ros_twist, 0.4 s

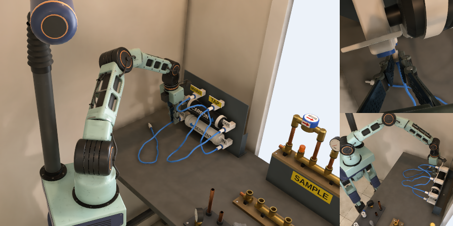R 511 458 78, 17 5 -98, 32 -95 1, 12. Base. Camera -206 -1016 1226, 35 75 -56, 92 -39 6

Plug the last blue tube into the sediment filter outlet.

twist: {linear: {x: 0.049, y: 0.012, z: 0.006}, angular: {x: 0.04, y: -0.08, z: 0.01}}
gripper: {position: 0.000}
cmd_vel: {linear: {x: -0.001, y: 0.000}, angular: {z: 0.002}}
